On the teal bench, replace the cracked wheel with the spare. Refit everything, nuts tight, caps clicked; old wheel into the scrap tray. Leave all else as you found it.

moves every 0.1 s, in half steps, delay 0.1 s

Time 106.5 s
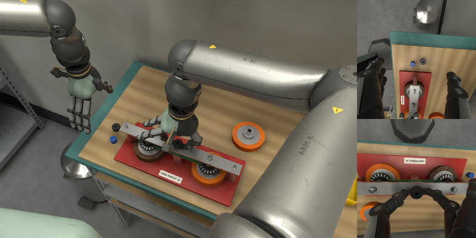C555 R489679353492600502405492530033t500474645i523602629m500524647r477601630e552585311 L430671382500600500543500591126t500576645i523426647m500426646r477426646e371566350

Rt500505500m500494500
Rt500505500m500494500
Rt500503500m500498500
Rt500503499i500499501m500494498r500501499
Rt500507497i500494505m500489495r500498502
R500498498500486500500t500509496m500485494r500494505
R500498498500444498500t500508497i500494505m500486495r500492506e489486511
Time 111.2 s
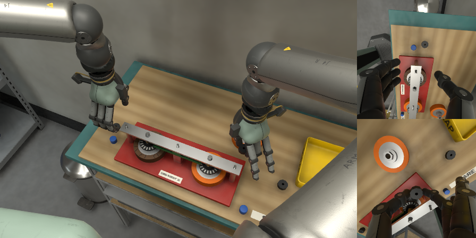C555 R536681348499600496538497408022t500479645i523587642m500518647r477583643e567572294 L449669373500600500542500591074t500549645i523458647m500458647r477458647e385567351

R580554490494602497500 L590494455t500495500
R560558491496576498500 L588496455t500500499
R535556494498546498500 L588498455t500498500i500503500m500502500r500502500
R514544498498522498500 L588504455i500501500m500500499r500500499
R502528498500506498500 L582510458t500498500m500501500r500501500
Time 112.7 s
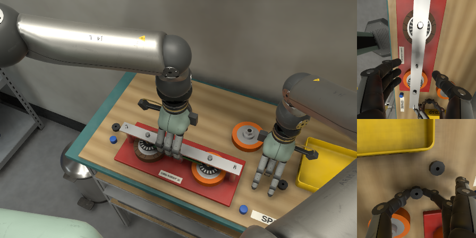C555 R555702346497600493459492409022t500479645i523587642m500518647r477583643e568586292 L489673354500600500542500591066t500543645i523460647m500459647r477459647e422574341

Rt500499500m500501500 L494530499t500490500i500510500m500510500r500510500
L496538499t500488500i500511500m500511500r500511500
Rt500498500m500500499 L498534500t500488500i500512500m500512500r500512500
Rt500498500 L496526498t500488500i500512500m500512500r500512500
Rt500494500i500501499m500504499r500501499 L496514498t500488500i500506500m500510500r500507500
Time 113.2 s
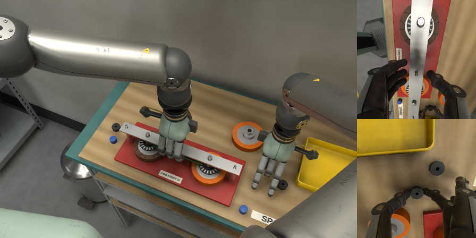C555 R555702346497600493459492409025t500478644i523587642m500521647r477583643e568586292 L489682355500600500542500591039t500530645i523474647m500474647r477474647e423579340

Rt500489500i500508494m500509500r500510494 Lt500494500i500506500m500505500r500505500
Rt500484500i500509494m500511500r500513492 Lt500499499i500502499m500501499r500501499
R498500500500498500500t500485500i500511492m500507500r500513491 Lt500488496i500508498m500506498r500507498
R498500500500496500500t500488500i500509493r500508494 Lt500477490i500513495m500512496r500512496
Rt500491500 Lt500471486i500516494m500515495r500515495
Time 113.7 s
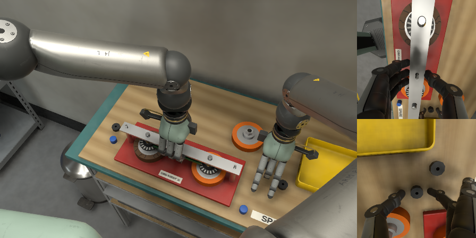C555 R555702347497600493460492409048t500465644i523597634m500531646r477595635e568586292 L489683355500600500542500591028t500524645i523479647m500479646r477479646e423580340

Rr500504497 Lm500515495
Rt500496501i500503497r500504497 L498492498t500472487i500517494m500516495r500515495
R498496498t500498501r500504496 L496484498t500472487r500516495
R498492498t500499501i500502498r500504497e495490511 L496476499m500517494r500517494
R496484498t500502501i500504497r500504496e497486508 L496472499i500518494
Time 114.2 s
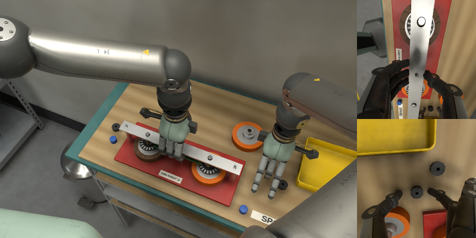C555 R555702346497600493460492409054t500460645i523600632m500531646r477599632e568586292 L489681355500600500542500591026t500522644i523479647m500479646r477479646e423580340

R496474498t500506500e502488500 L496466498e504478497
R494460497t500506500i500502498r500502498e504488499 L487460504500494500500
R488442498t500505500 L475452519500484500500
R472432498 L455458539500470500500
R451422504 L434464558500458500500e449480522
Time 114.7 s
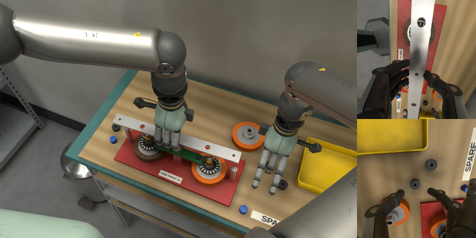C555 R553692346497600493460493409049t500465645i523603629m500531646r477603629e570581290 L486671358500600500535500594026t500523644i523479647m500479646r477479646e419574342

R431424505500500500500 L420478571500450502500e449478520
R418434508502500498500 L418488572500446500500e449486518
R408446508502502498500 L420494571500446500500
R405460504502502500500 L421504569500448500500
R400466507502500500500 L422512571500446500500
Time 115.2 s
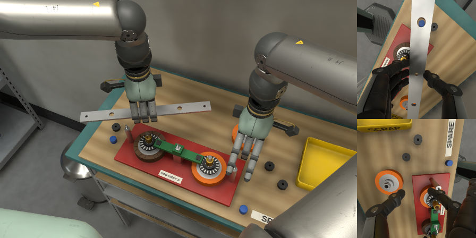C555 R533674349498600495459495409048t500466645i523603629m500531646r477603629e568573292 L465668377500600500487500599026t500522644i523479647m500479646r477479646e403570348

R398474509502500498500e459490551 L425518569500448502500
R394480509502500498500e452486556 L425528567502450502500
R394486507504502501500e444476557 L425540565502452500500
R394494507504502501500e438478559 L432554558502456500500
R398504507502500498500 L446568546500462500500
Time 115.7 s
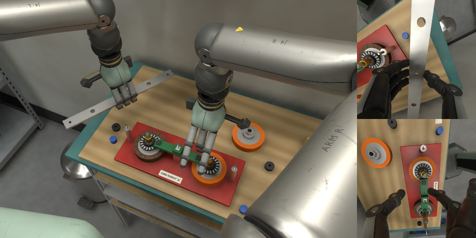C555 R506669351499600498458498409047t500466645i523603629m500531646r477603629e558569305 L445676396500600500443500582026t500523644i523479647m500479646r477479646e393577350

R413512505 L462570531500474500500
R441520505502500500500 L482558516502488500500
R468520500 L494538503502496500500
L501514496
hold
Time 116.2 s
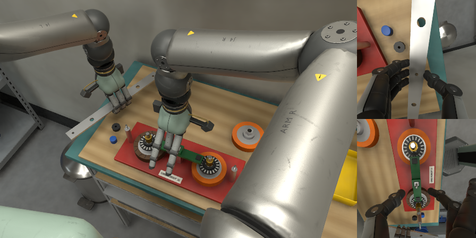C555 R489674353500600500459500409047t500466645i523603629m500531646r477603629e545570316 L438692403500600499430500571026t500522644i523479647m500479646r477479646e396589349

hold
hold
R498498500
hold
R498498500 L497496496
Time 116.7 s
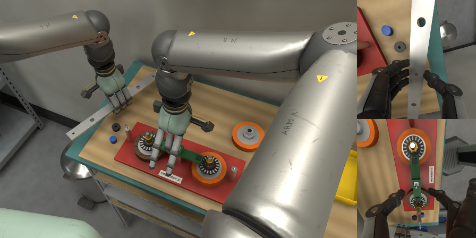C555 R489673353500600500459500409047t500466645i523603629m500531646r477603629e545571316 L438692403499600500430500571026t500522644i523479647m500479646r477479646e396590349

hold
hold
hold
R499510496t500504500m500497500
R499524496t500505500m500495500
R498534498t500505500
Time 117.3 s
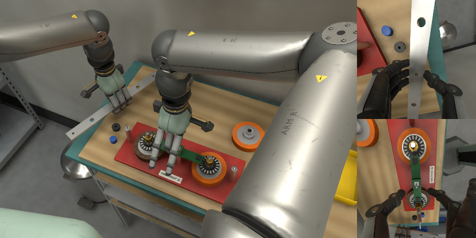C555 R489674353500600500459500409047t500467645i523603629m500531646r477603629e545571316 L438692403499600500430500571026t500522644i523479647m500479646r477479646e396589349

R498538498t500505500m500495500
R498540498t500505500m500495500 Lt500473488
R498536498t500505500
R498524498t500505500m500496500
R500514498t500505500m500496500
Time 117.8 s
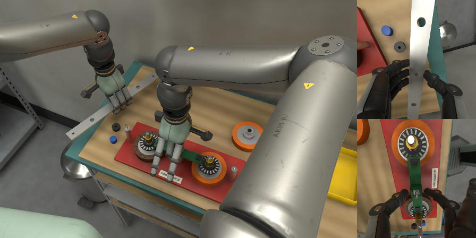C555 R489685353500600499459499409032t500474645i523603629m500524646r477603629e543578317 L438692403499600500430500571026t500523644i523479647m500479646r477479646e396589349

R501508496t500505500m500496500
Rt500505500m500496500
Rt500501500m500496500
R498498498t500504498i500499501m500494498r500499501
Rt500512495i500495504m500482493r500495505
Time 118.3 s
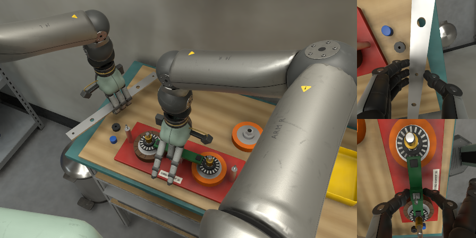C555 R489687353500600500459500409023t500479645i523603629m500520647r477603629e543579317 L438692403499600500430500571026t500523644i523479647m500479646r477479646e396589349

R498496498t500520492i500494505m500472487r500494505
R498490498t500521491i500494505m500470485r500494505
R498480498t500521491i500494505r500494505
R498470498i500494505r500494505
R498462498i500493505r500493505
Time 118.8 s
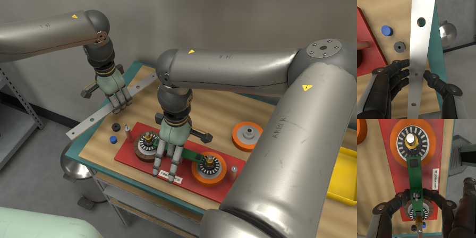C555 R489685353500600500459500409020t500481644i523596635m500518646r477596634e544578317 L438692403499600500430500571026t500523644i523479647m500479646r477479646e396589349

R498452498i500493504e500472498
R500448500500502500500e500464498
R506450513500514500500i500495503m500470485r500496503e500472498
R516458530500528500500i500493504r500495503
R529480554500546500500i500493504r500497502
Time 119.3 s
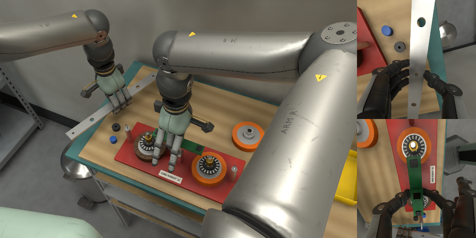C555 R490673354500600500455500411020t500481644i523587641m500518646r477589640e545570316 L438692403500600500430500571026t500523644i523479647m500479646r477479646e396589349

R540498578500562500500i500496502r500500499
R544520582498568500500i500497501r500499500
R542532580500568498500
R539544574502564498500i500498501r500495503
R538554567502558498500
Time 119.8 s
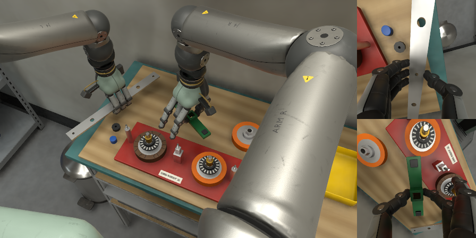C555 R500675374500600499414499448020t500481644i523579644m500518646r477585642e540575319 L438692403499600500430500571026t500523644i523479647m500479646r477479646e396589349

R533568559502550500500
R526576550502542500500
R516572530502528498500
R506560515502514498500
R502544502
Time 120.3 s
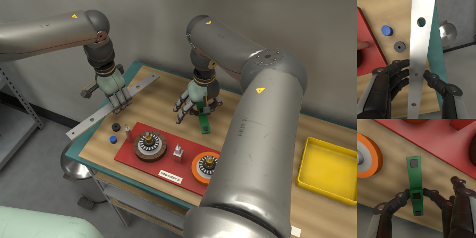C555 R508693389499600499401499489020t500481644i523578645m500518646r477581644e527590325 L438692403499600500430500571026t500523644i523479647m500479646r477479646e396589349

R501530496
R501520496
R499514496
hold
hold
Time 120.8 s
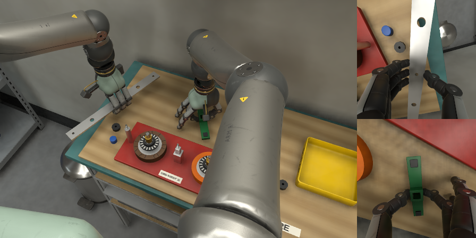C555 R508702390500600500400500491020t500481644i523578645m500518646r477581644e523596325 L438692403499600500430500571026t500523644i523479647m500479646r477479646e396589349

hold
R499498496
hold
hold
R499502496
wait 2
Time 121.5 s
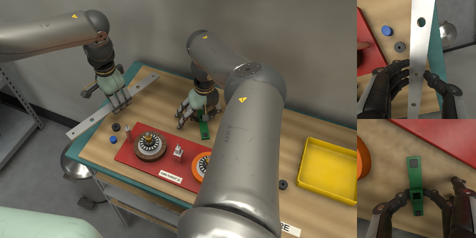C555 R508702390500600500400500491020t500481644i523578645m500518646r477581644e523596325 L438692403499600500430500571026t500523644i523479647m500479646r477479646e396589349

R499500496500498500500t500515494i500499500m500477490
R499500496500496500500t500505498i500499500m500492497
Rt500499500i500501500m500500501
Ri500501500m500501500
Rt500499500
R499498494 Lt500474489
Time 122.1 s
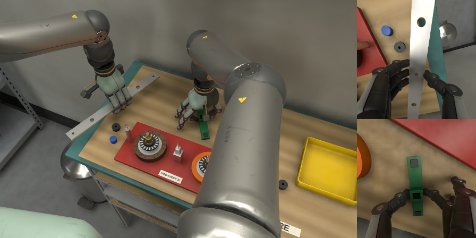C555 R508702390500600500401500489023t500479644i523579645m500520647r477581644e523596325 L438692403499600500430500571026t500523644i523479647m500479646r477479646e396589349

R499492494t500497500m500502500
R501484496t500493500i500508496m500507500r500507496
R501470496t500493500i500513492m500507500r500512493
R497454496t500495500i500517489m500505500r500513492
R487436488500494500500i500515489r500511493e516456502
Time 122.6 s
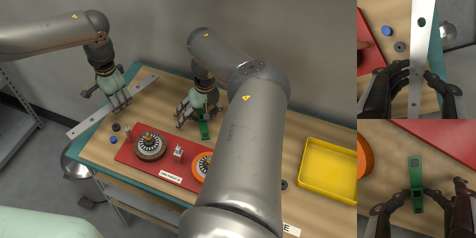C555 R508699390500600500401500489034t500474645i523585642m500525646r477586641e525594325 L438692403499600500430500571026t500523644i523479647m500479646r477479646e396589349

R476422481500490500500i500511492r500507495
R456418468500482500500i500507494r500505496
R437424456498474500500i500504497r500504497
R424436448498466500500r500505496
R418448447500464500500i500501499r500504496e491450505
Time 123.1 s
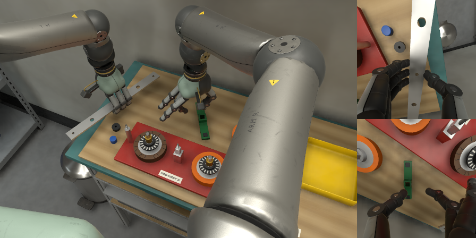C555 R499680384500600500403500476038t500471645i523601630m500527646r477598633e533580323 L438692403499600500430500571026t500523644i523479647m500479646r477479646e396589349

R414462445500464500500e481454508
R413470442498462500500e472470511
R415484441498462500500i500503497e468492512
R420492447500466500500e468492512
R437508456500472500500i500504496
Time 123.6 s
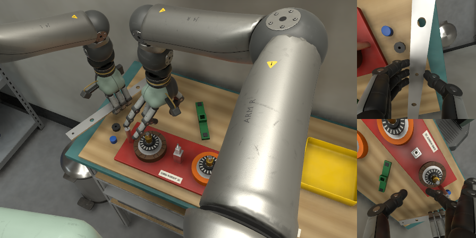C555 R477671370500600500417501444038t500471645i523599632m500527646r477602629e529571324 L438692403500600500430500571026t500523644i523479647m500479646r477479646e396589349

R459518471498482502500
R480514483498492502500
R495504493
hold
hold
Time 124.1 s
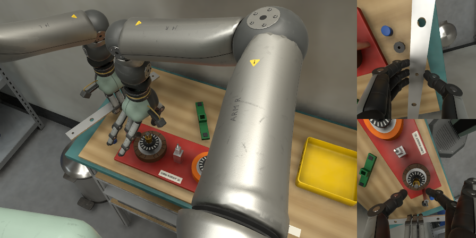C555 R467673363500600500426500432038t500471645i523600632m500527646r477602629e524571326 L438692403500600500430500571026t500523644i523479647m500479646r477479646e396589349

hold
R498498498
R498506498t500503500i500503497m500497500
R499516496t500504500m500496500 Lt500475490i500517494r500516494
R501526496t500504500m500496500
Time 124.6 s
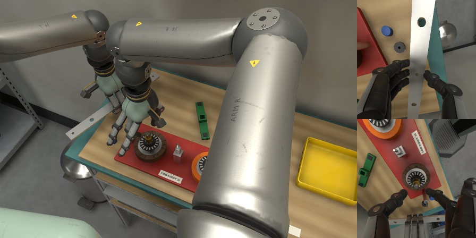C555 R467674363500600500426500432036t500472645i523599632m500526646r477602629e524572326 L438692403500600500430500571026t500523644i523479647m500479646r477479646e396589349

R500534498t500504500m500496500
R500538498t500504500m500496500
R500536498t500504500m500496500
R501528496t500504500m500496500
R500518498t500504500m500496500
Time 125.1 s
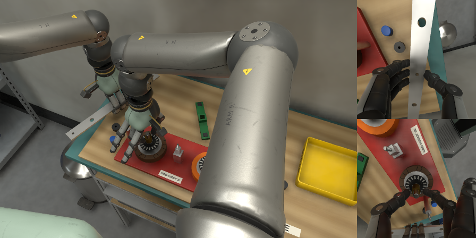C555 R467684363500600500426500432025t500478645i523599632m500520646r477602629e523578327 L438692403500600500430500571026t500523645i523480647m500480646r477480646e396589349

R498510498t500504500m500496500
R498504498t500504500m500496500
Rt500504500m500496500
R501498496t500499500m500499500
R501494496t500502499i500503497m500496498r500499501
R501488496t500505498i500501500m500491496r500496503
